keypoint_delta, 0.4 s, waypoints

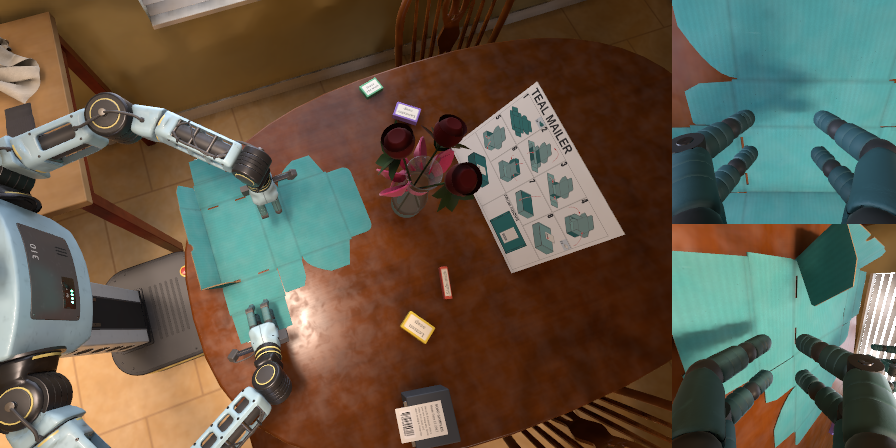R -180 1005 43, -26 67 70, -23 -74 63, 20, tips 19 -18 131, 19 18 131, -19 18 131, -19 -18 131. L -171 971 334, 0 100 0, 35 0 -94, 49, tips 18 33 131, 19 -33 131, -19 -32 131, -19 34 131. Base. Camera 1825, 1 96 27, 100 -1 0

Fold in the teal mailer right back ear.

R500500499500503498498496504t500501500i500500500m500500500r500500500 L499499500500501504503501496t500500500i500500500m500500500r500500500 B584499497
